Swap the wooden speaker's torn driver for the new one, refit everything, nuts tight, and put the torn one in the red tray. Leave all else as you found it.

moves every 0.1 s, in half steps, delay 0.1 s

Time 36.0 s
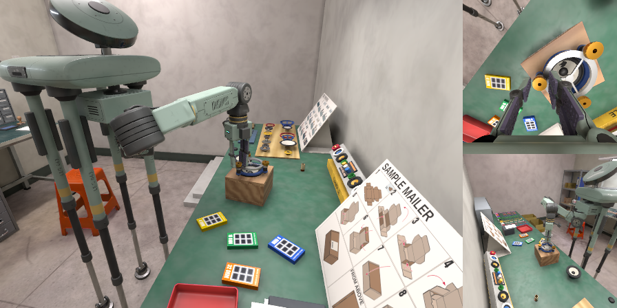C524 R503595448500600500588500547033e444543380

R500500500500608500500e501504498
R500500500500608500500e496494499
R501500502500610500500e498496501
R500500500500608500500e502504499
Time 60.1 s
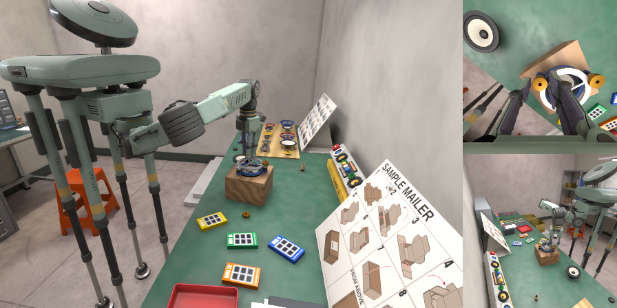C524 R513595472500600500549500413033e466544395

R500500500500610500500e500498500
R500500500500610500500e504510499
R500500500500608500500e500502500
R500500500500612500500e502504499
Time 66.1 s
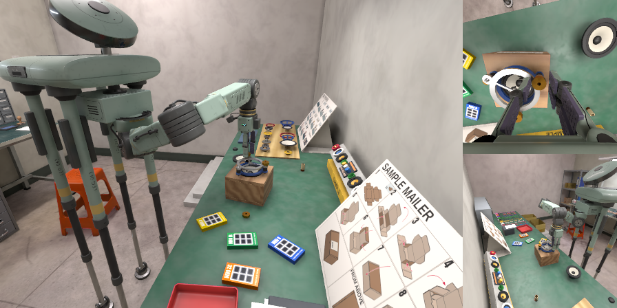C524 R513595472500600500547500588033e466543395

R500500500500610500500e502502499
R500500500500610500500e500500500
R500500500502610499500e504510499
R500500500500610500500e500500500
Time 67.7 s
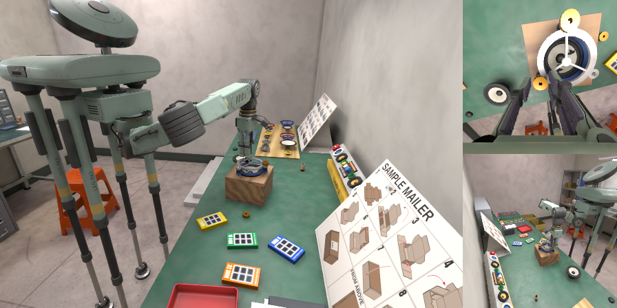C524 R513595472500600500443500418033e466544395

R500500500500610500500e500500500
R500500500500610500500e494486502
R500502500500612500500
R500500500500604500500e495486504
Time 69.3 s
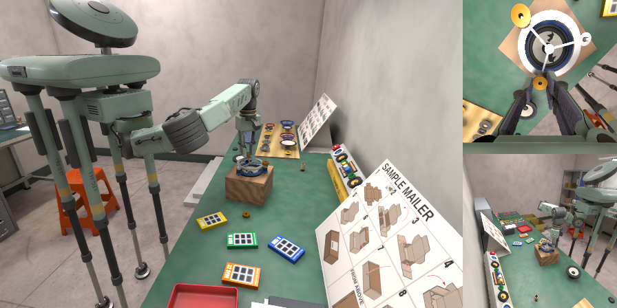C524 R512595472500600500412500453024e468549394

R500500500500388500500e506514500
R502500499500388500500e500498500
R502500499500390500500e500498500
R502500499500392500500e502506499
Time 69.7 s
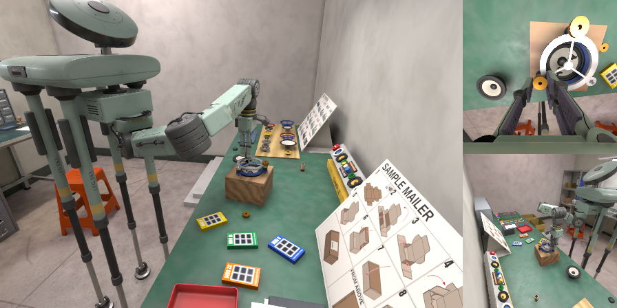C524 R512595472500600500476500403024e470552394

R502500501500392500500e500500500
R502500501500392500500e500500500
R502500501501392498500e496494499
R502500501502390499500
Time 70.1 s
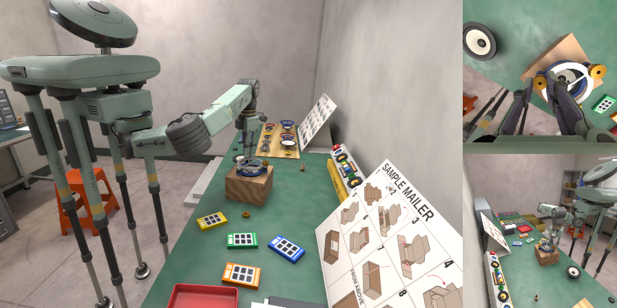C524 R512595471499600499553500415024e470552394

R502500501502388499500e500500500
R502500501502390499500e500500500
R502500501502392499500e496492499
R503500503500392500500e499500498
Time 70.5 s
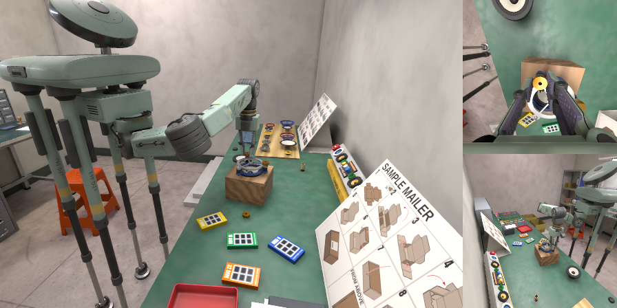C524 R512595471500600500598500481024e470552394

R501500504502390499500e500500500
R501500504502390499500e500500500
R501500504502388499500e498496501
R501500504500388500500e500500500
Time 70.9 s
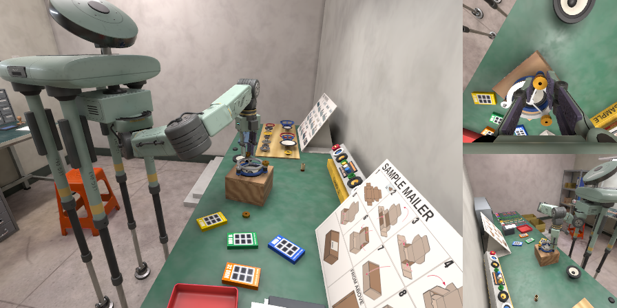C524 R512595471500600500581500559024e470552394

R501500504502392499500e504508501
R501500504502390499500e502502501
R501500502500390500500e500500500
R499500502500390500500e498496501
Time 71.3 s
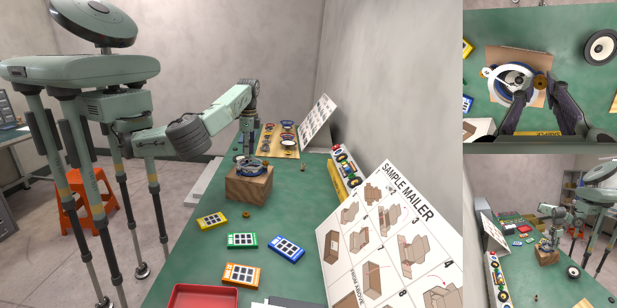C524 R513595471500600500514500599024e470552394

R499500502500388500500e504508501
R499500502500388500500
R499500502501398502500
R499500502501438502500
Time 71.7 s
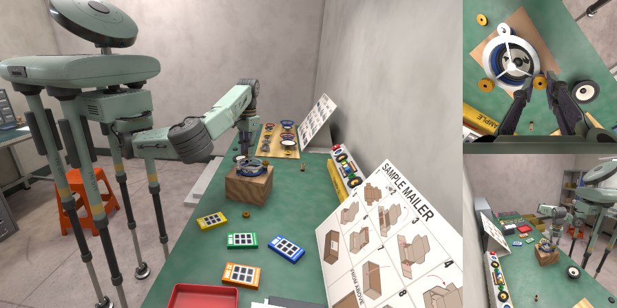C524 R513595471500600500437500578024e471555394

R499500502500476500500
hold
hold
R500500500500514500510
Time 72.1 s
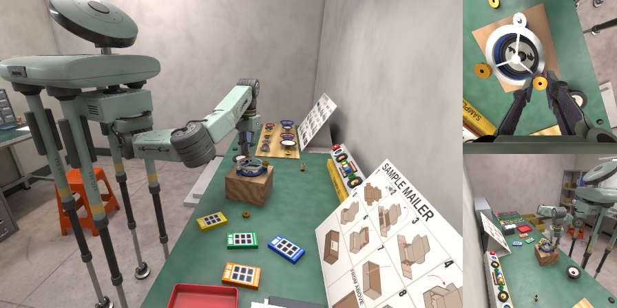C524 R513595472500600500423500564024e473558395

R500500500502534499509
R498500501500564500500
R498500501500592500500
R500500500500604500500e481458499
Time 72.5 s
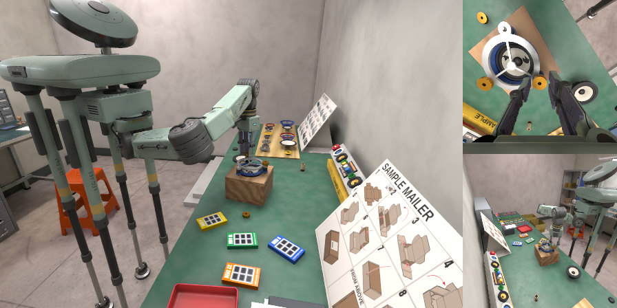C524 R513595472500600500450500587033e471555394

R502500499500606500500
R500500500500610500500
R500500500502610499500
R500500500502610499500e491486498
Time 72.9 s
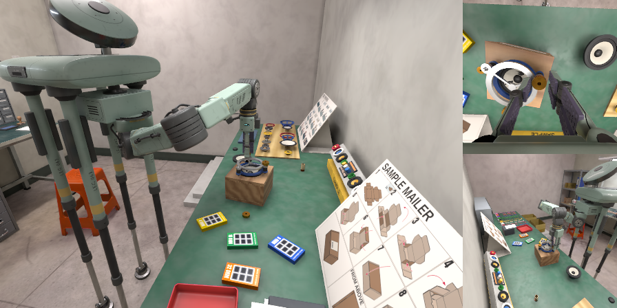C524 R513595472500600499527501596033e468546395

R500500500500608500500
R500500500500608500500e502502501
R500500500500608500500
R500502500502610499500e502506499
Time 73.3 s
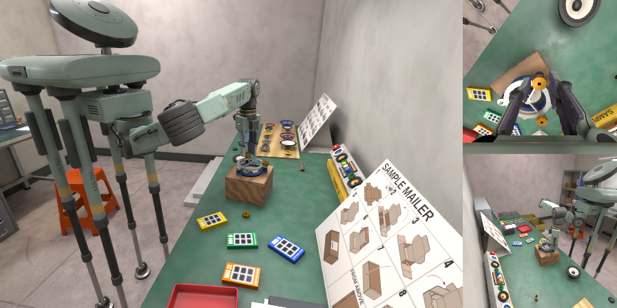C524 R513595472500600500588500548033e466543395

R500500500500610500500e500500500
R498500501500608500500e504508499
R500498500500606500500e502504499
R500500500500606500500e502506499
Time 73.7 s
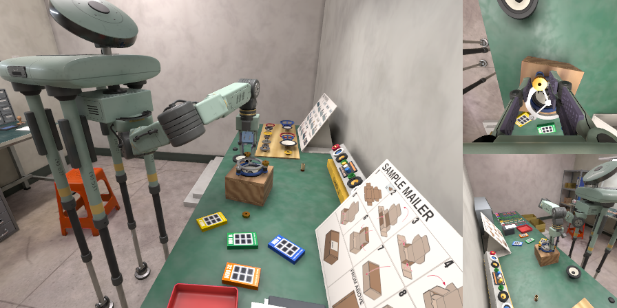C524 R512595472500600500595500469033e466544395

R500500500500606500500e498496501
R500500500500608500500e502502499
R500500500500608500500e500498500
R501500502500608500500e500500500
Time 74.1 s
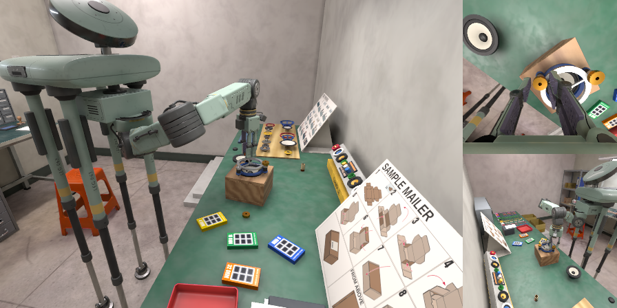C524 R513595472500600500545500411033e466544395

R500500500500610500500e498496501
R500500500500610500500e502504499
R500500500500600500500
R500500500500564500500
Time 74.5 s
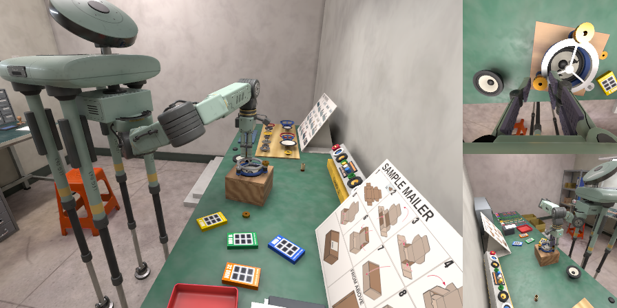C524 R513595472500600500467500405033e466544395

hold
R500500500500504500500
hold
hold
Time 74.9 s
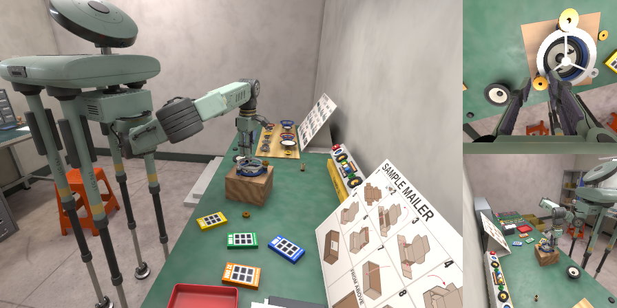C524 R513595472500600500449500414033e465541395

R500500500500486500487
R500500500500468500500
R500500500500436500500e513532494
R500500500500408500500
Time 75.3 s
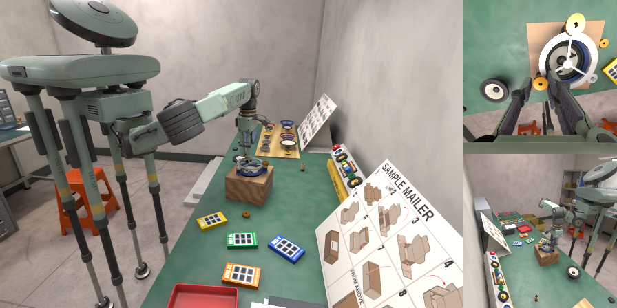C524 R513595472500600500465500406026e466543395

R501500502500394500500
R500500500500392500500
R500500500500392500495e506516498
R501500502500392500500
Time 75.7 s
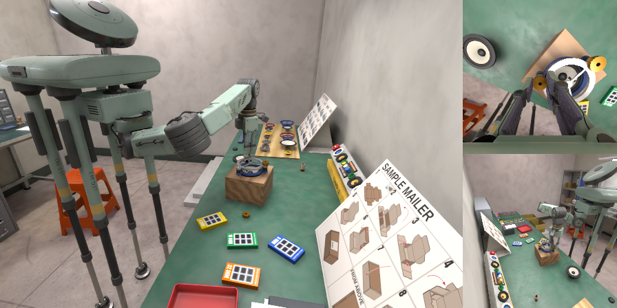C524 R512595472500600500541500409024e470551394

R502500501500394500500e502502501
R502500501500392500500e500498500
R502500501502392499500e495494497
R502500501502392499500e498498499
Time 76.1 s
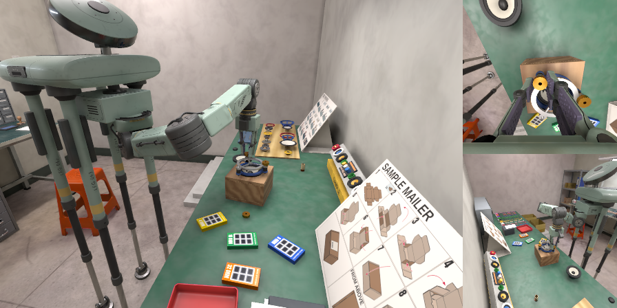C524 R512594471500600499594500465024e470552394

R501500502500392500500e502506499
R501498502500394500500e500500500
R501498502502394499500
R501498502502390499500e501498502
